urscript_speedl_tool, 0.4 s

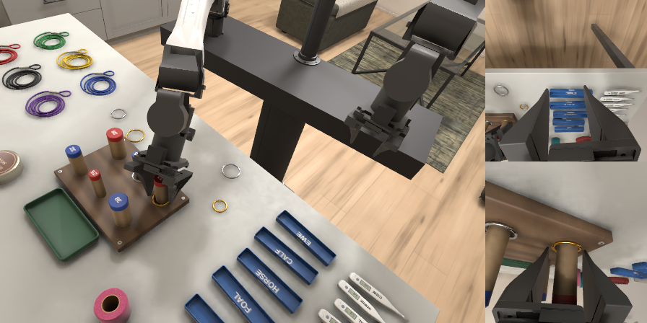R -90 544 365, -21 78 -59, 94 0 -33, 46. L 312 411 436, -15 97 -18, 79 1 -61, 48. Camera 574, 11 75 65, 99 -14 0

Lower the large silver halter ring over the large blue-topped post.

speedl(in_tool([-0.001, -0.002, -0.010, 0.01, 0.02, -0.01]), a=5) # right
rq_move(83) # right
speedl(in_tool([0.001, 0.000, 0.000, 0.00, 0.00, 0.00]), a=5) # left
rq_move(93) # left
